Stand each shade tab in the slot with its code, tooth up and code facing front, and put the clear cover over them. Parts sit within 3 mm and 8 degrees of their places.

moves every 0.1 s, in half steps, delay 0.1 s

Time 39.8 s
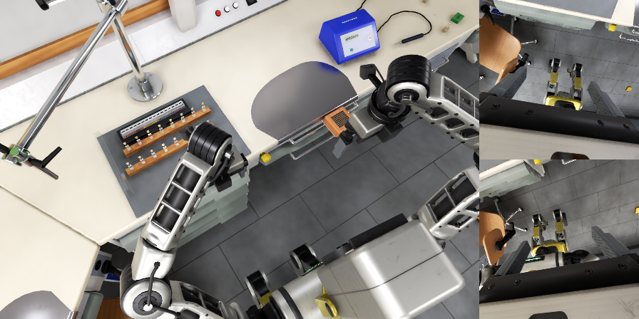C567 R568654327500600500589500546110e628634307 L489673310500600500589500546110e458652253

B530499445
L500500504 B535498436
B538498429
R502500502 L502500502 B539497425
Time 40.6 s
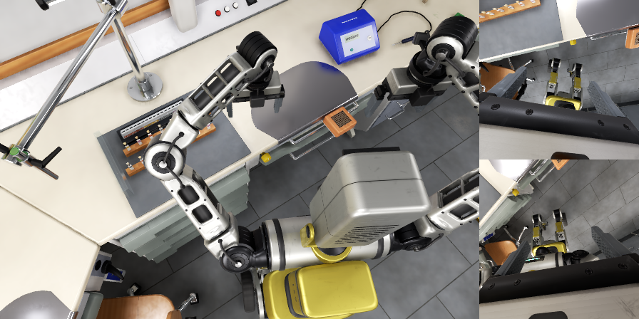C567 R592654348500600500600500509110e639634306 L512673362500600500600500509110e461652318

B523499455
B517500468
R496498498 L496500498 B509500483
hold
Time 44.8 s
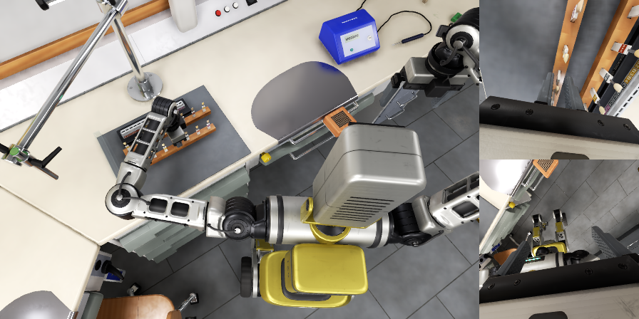C567 R601654353500600500600500496110e643634305 L446748375500600500447500585020e426697306

L500500500500500500480
hold
hold
hold
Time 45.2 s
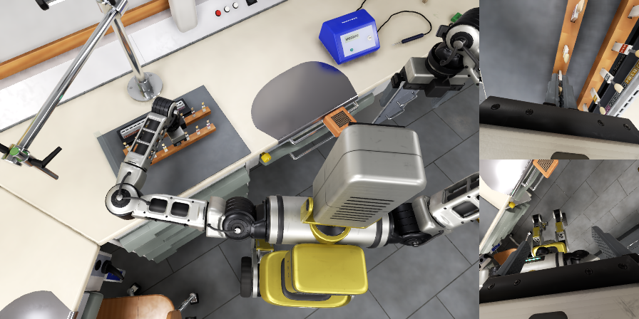C567 R601654353500600500600500496110e643634305 L446748375500600500447500585004e426697306

L500496500
L500474500
L498446500
L488418503
L472406507
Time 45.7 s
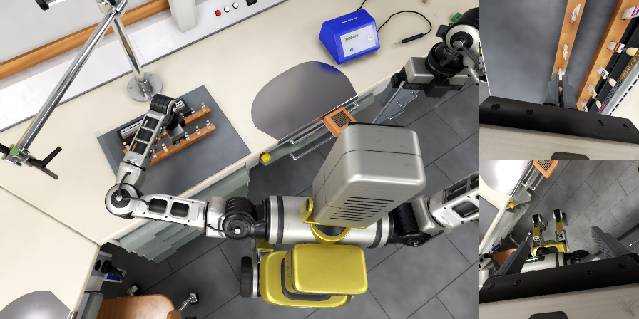C567 R601654353500600500600500496110e643634305 L446742375500600500447500585004e426696306

L441424513
L409454520
L392480524
L388494526
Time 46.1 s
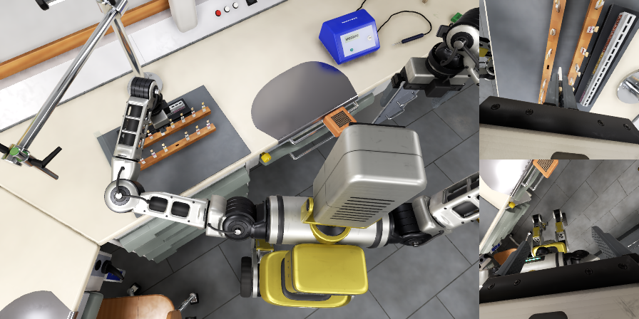C567 R601654353500600500600500496110e643634305 L434726378500600500447500585004e427692309

L388502526
L390510526
L396526524
L409542520
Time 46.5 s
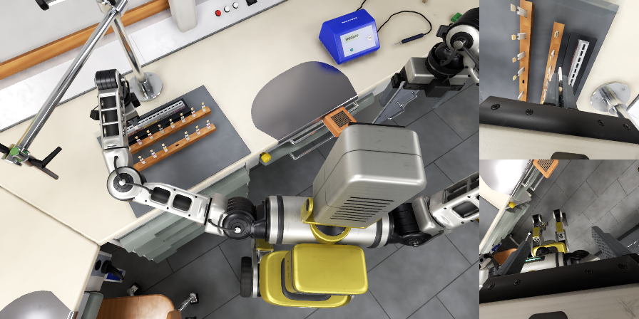C567 R601654353500600500600500496110e643634305 L410726383501600500447501585004e430687316

L441548513
L472544507
L490526503
L496510500
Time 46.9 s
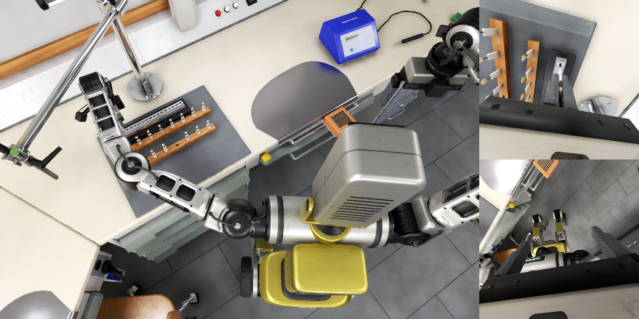C567 R601654353500600500600500496110e643634305 L397735386500600500447500585004e432688323

L500502500
hold
hold
L500504500
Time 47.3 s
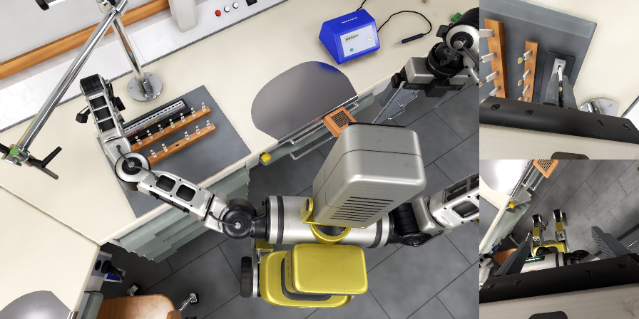C567 R601654353500600500600500496110e643634305 L397736386500600500447500585004e432688323

L500508498
L500510498
L500512500
L500512500
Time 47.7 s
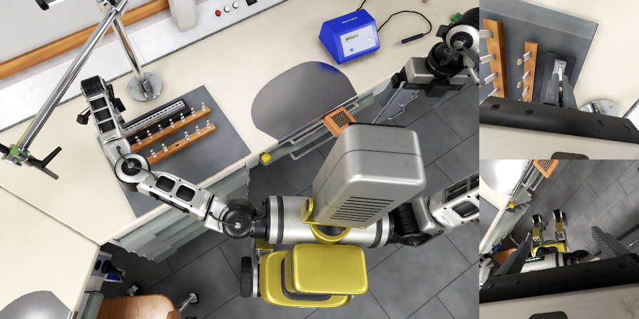C567 R601654353500600500600500496110e643634305 L397738386500600500447500585004e432689323

L500512500
L500512500
L500512500
L500510500
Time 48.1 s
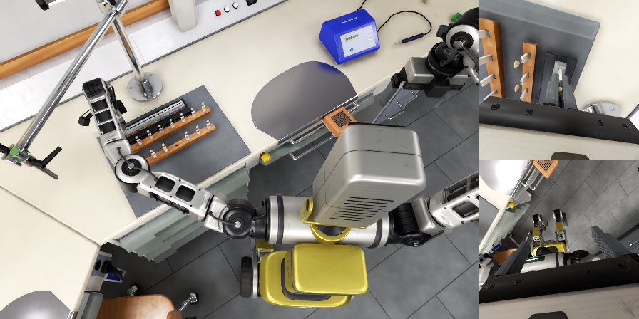C567 R601654353500600500600500496110e643634305 L397740386500600500447500585004e432689323

L500510500
L500512500
L500512500
L500512500
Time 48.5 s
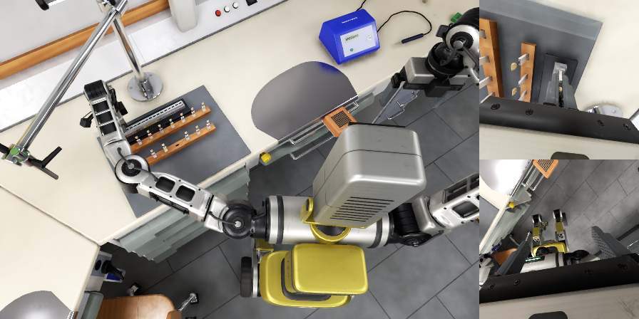C567 R601654353500600500600500496110e643634305 L397743386500600500447500585004e431690322

L500508500
hold
hold
L500502500500500500516
hold
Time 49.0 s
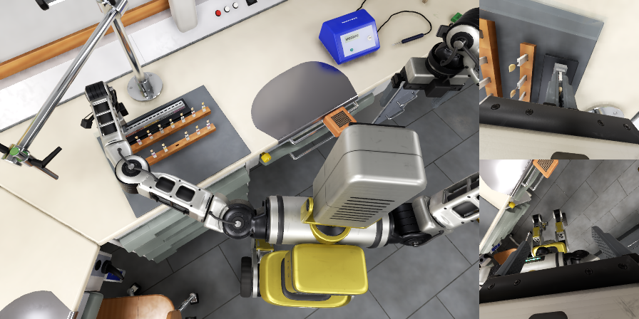C567 R601654353500600500600500496110e643634305 L397744386499600500447500585004e431691322

hold
hold
L500492500
L502468500
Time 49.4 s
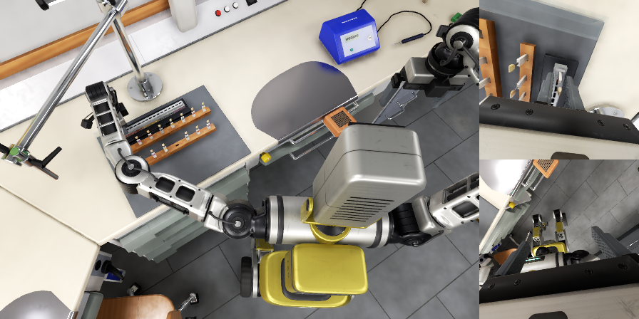C567 R601654353500600500600500496110e643634305 L397744386499600500447500585020e431691322

L506438503
L517412507
L535410513
L568444520
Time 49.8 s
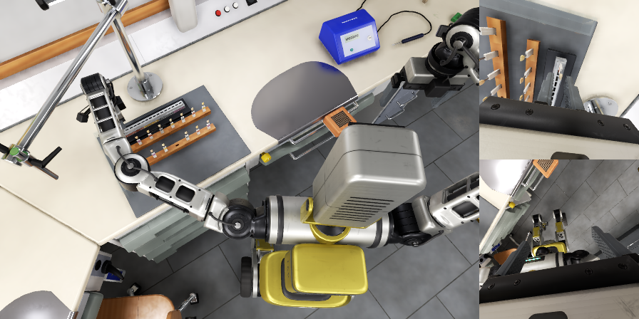C567 R601654353500600500600500496110e643634305 L399732386500600500447500585020e432687323

L597480529e500490496
L607500532e502490500
L612502536500500498500e507490511
L612502534e512486517
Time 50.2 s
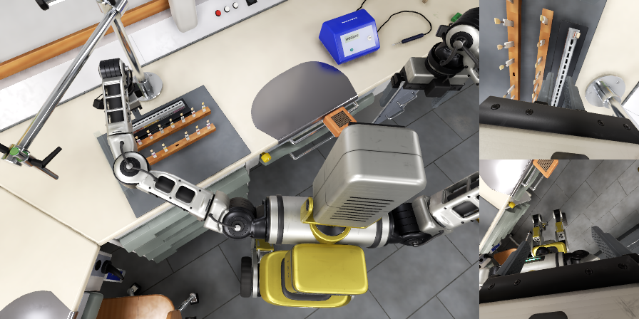C567 R601654353500600500600500496110e643634305 L417725392499600500447499585020e433684323

L610502534e514488525
L610502534e519486532
L610506534e523486536
L603518533e526488538
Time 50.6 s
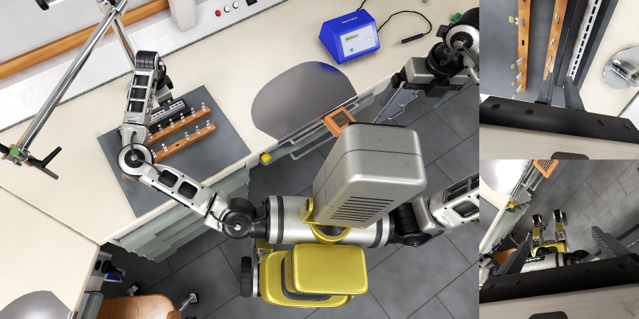C567 R601654353500600500600500496110e643634305 L440725399500600500447500585020e436681328

L589530528
L556538517
L525534508
L506520501
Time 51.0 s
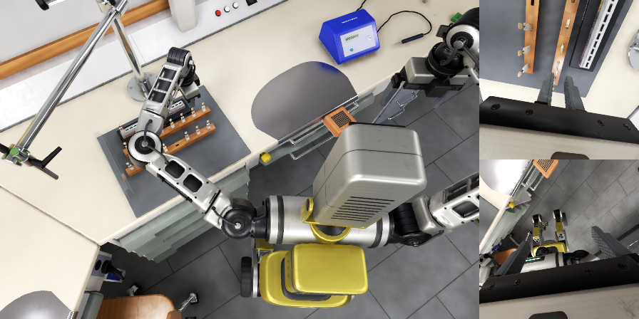C567 R601654353500600500600500496110e643634305 L458731405500600500447500585020e441680335

hold
hold
hold
hold
L498532500
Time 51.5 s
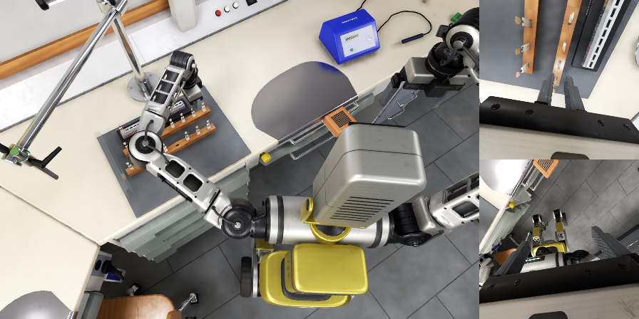C567 R601654353500600500600500496110e643634305 L459733405500600500447500585020e440681336

L500564500
L500572500
L500556500
L500532500
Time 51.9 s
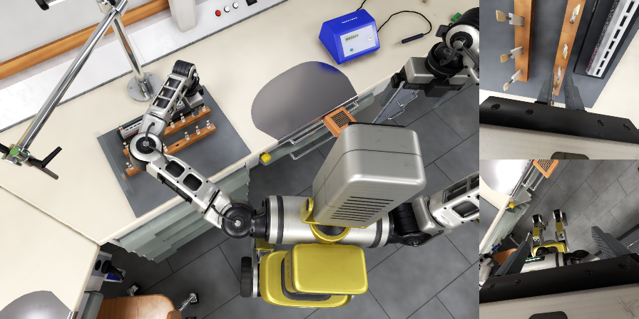C567 R601654353500600500600500496110e643634305 L459745405500600500447500585020e440684336

L500514500
hold
hold
L500500500500500500480
hold
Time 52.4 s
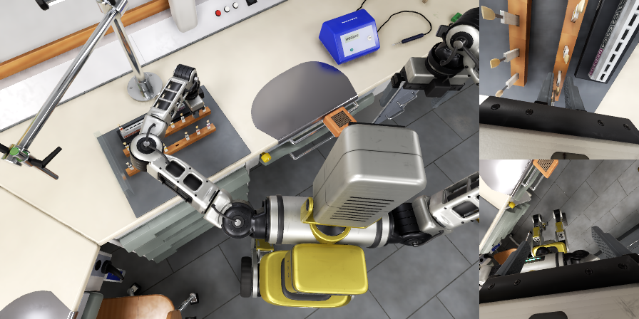C567 R601654353500600500600500496110e643634305 L459748405500600500447500585020e439686336

hold
hold
L500496500
L500476500
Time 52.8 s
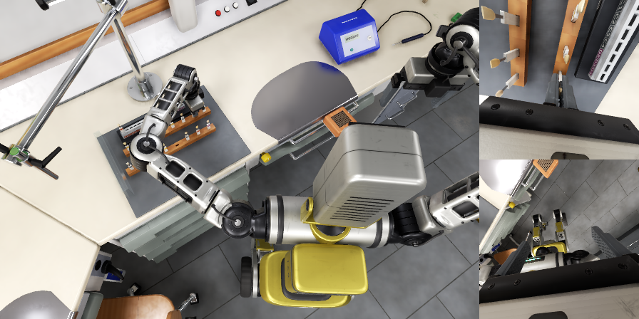C567 R601654353500600500600500496110e643634305 L459748405500600500447500585004e439686336

L500452500
L498424498e503472494
L490408497e505466493
L467418491e499476484
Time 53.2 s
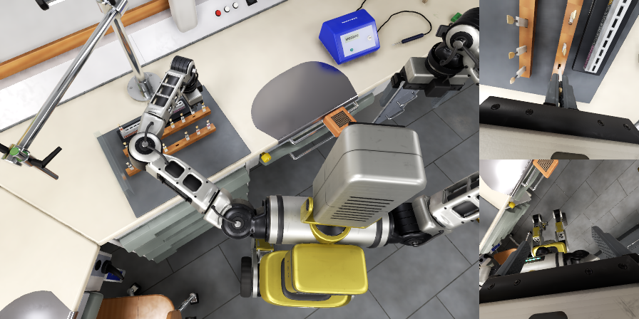C567 R601654353500600500600500496110e643634305 L459736405500600500447500585004e440683335

L442440483e490490477
L417468475e481502470
L405490472
L401500471
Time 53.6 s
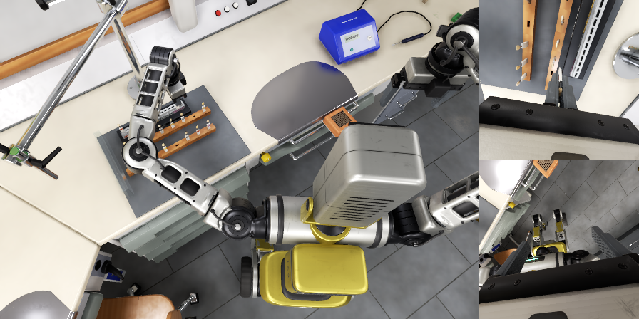C567 R601654353500600500600500496110e643634305 L445725401500600500447500585004e438680331

L399502471
L399500471
L401502471
L401506471
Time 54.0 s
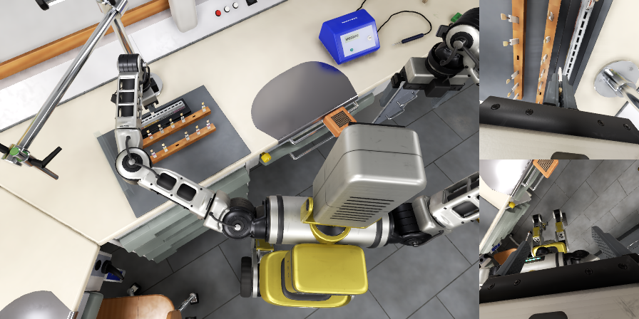C567 R601654353500600500600500496110e643634305 L424725395501600500447500585004e434683325

L403514471
L413530474
L428544478
L457546488
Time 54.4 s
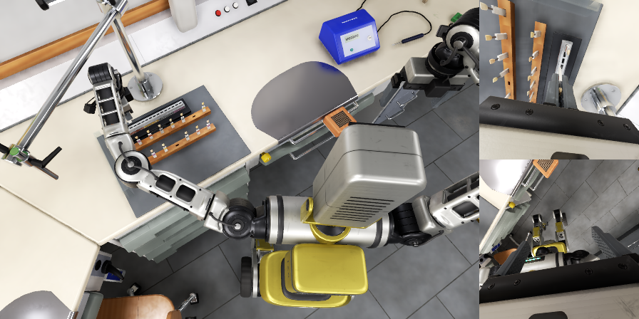C567 R601654353500600500600500496110e643634305 L404729389501600500447501585004e433686324

L482540496
L496522500
hold
hold
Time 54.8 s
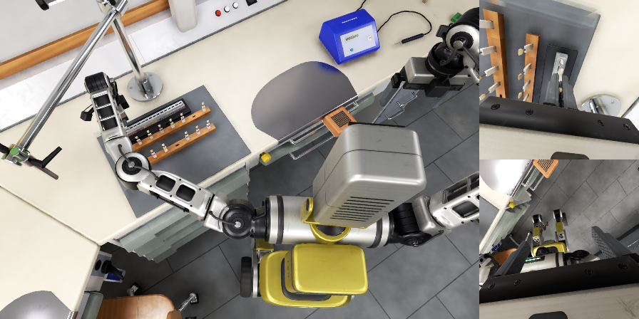C567 R601654353500600500600500496110e643634305 L400736388500600500448500585004e432688324

hold
L502502500
L502504500
L500508500
L500510500
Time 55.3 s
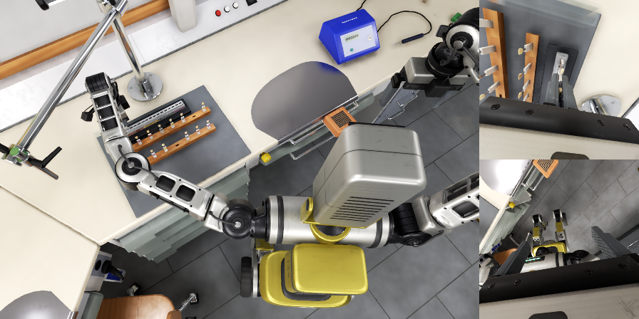C567 R601654353500600500600500496110e643634305 L400737388500600500447500585004e432689324

L500512500
L500512500
L500512500
L502512502
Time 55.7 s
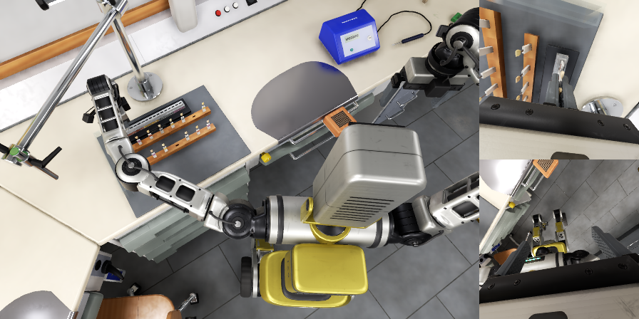C567 R601654353500600500600500496110e643634305 L400739388500600500447500585004e432689323

L502512502
L500512500
L500512500
L500510500
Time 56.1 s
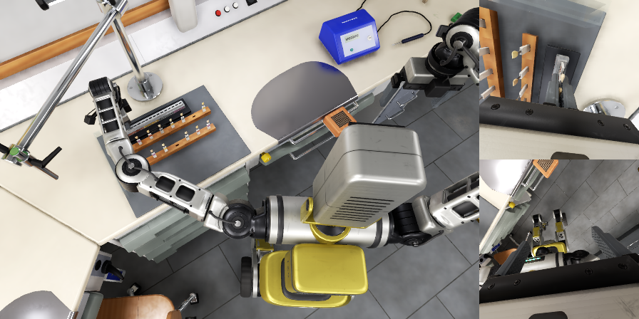C567 R601654353500600500600500496110e643634305 L400742388500600500447500585004e432690323

L500510500e500496500
L500510500
hold
hold
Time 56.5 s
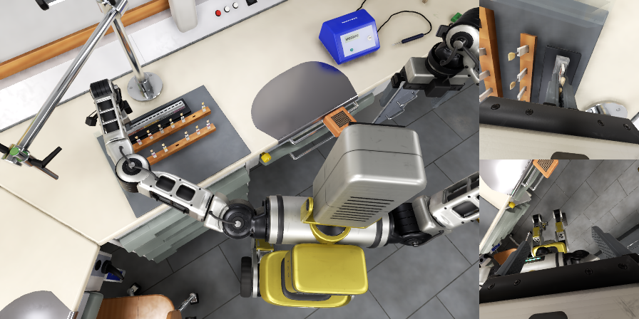C567 R601654353500600500600500496110e643634305 L400744388500600500447500585004e432690323

hold
L500500500500500500516
hold
hold
hold
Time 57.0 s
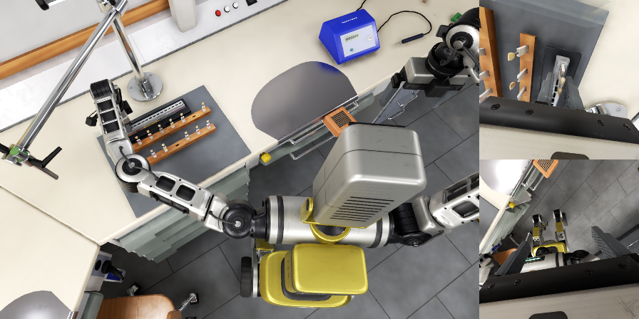C567 R601654353500600500600500496110e643634305 L400744388500600500447500585020e432690323

L500492500
L500470500
L502442500
L504416496
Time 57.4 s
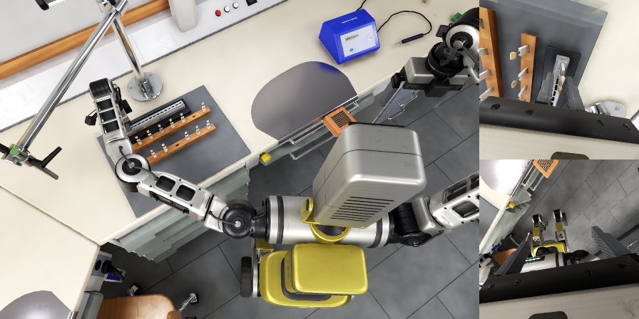C567 R601654353500600500600500496110e643634305 L400741388500600500447500585020e432689323

L506412479
L519444448
L533480421
L546498407
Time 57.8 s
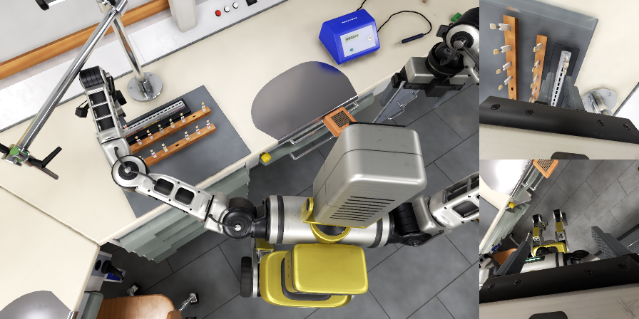C567 R601654353500600500600500496110e643634305 L402726383500600500448500585020e430687318

L554502411
L544506432
L530512457
L521516470
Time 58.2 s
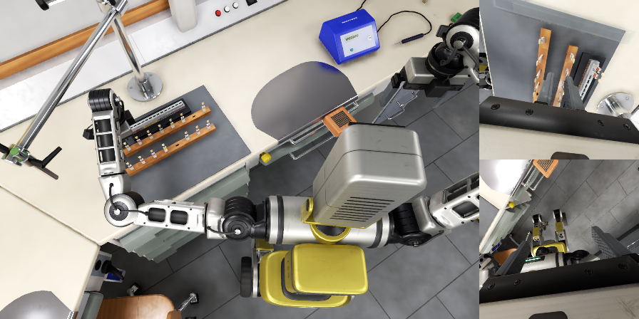C567 R601654352500600500600500496110e643634305 L412725365499600501447499585020e426700301

Re498500500 L520516472e499516470
L520516472e499508468
L516522478
L509530487
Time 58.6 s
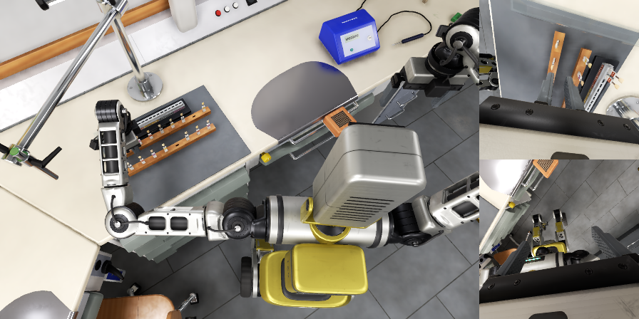C567 R601654353500600500600500496110e643634305 L416729359500600500447500585020e426704294

L503528494
L502514498
hold
hold
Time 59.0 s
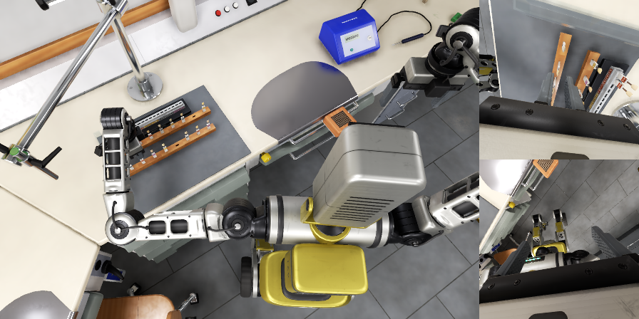C567 R601654353500600500600500496110e643634305 L418733357500600500447500585020e426705291

L500504500
L500532500
L500560500
L500566500
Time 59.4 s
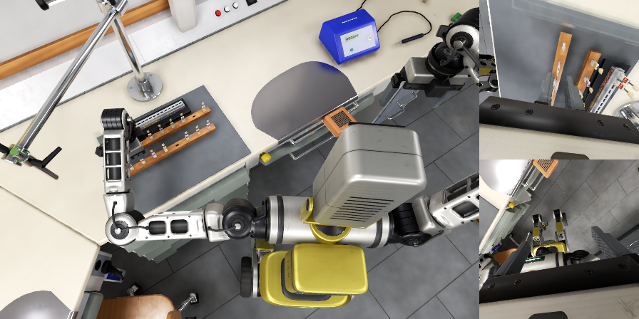C567 R601654353500600500600500496110e643634305 L418736357500600500447500585020e426706290

L500554500
L500532500
L500514500
hold
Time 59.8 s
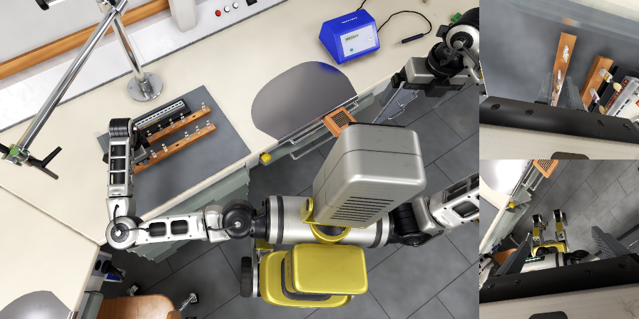C567 R601654353500600500600500496110e643634305 L418747357500600500447500585020e426707287

hold
L500500500500500500480
hold
hold
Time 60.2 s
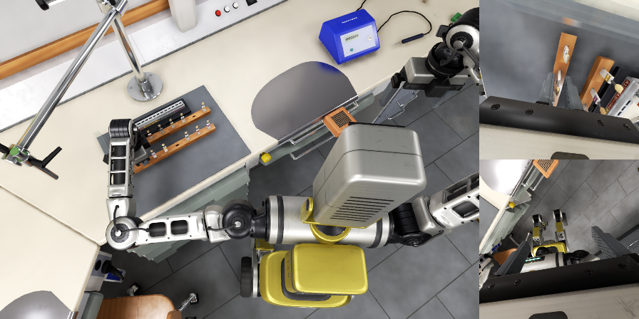C567 R601654353500600500600500496110e643634305 L418748357500600500447500585005e426707287

hold
L500496500
L500472500
L498444502
